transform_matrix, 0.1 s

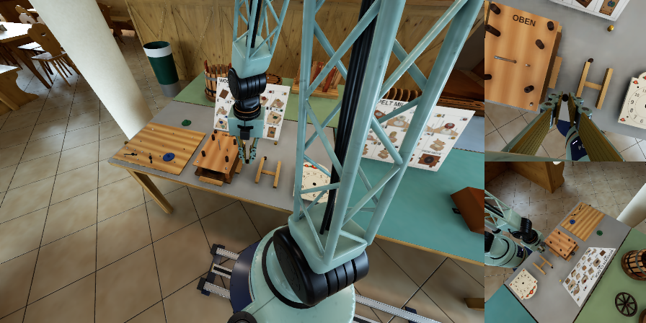R 443 -82 124, 0 -4 -100, -63 -78 3, 16. Base. Head -30 50. Camera 46 172 671, 55 -32 -77, -50 -87 0
matrix: 0.779 -0.626 0.001 0.443 -0.626 -0.779 -0.037 -0.082 0.024 0.028 -0.999 0.124; gripper: 0.016
base: 0.000 0.000 0.000
head: -0.520 0.881

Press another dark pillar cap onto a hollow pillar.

matrix: 0.781 -0.625 -0.003 0.451 -0.625 -0.781 -0.003 -0.033 0.000 0.004 -1.000 0.131; gripper: 0.008
